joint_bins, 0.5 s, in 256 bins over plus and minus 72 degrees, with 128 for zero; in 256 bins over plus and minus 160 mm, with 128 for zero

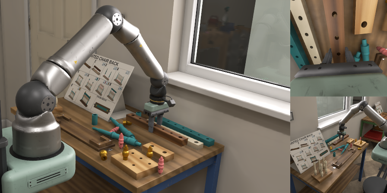R joints -10 48 -11 92 13 41 83, 606 19 61, 0 1 -100, -100 1 0, 38. Torso joints 492. Base. Camera -441 -921 657, 68 66 -31, 71 -70 7

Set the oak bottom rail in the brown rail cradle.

114 116 133 143 128 127 132 1 128 128 128 128
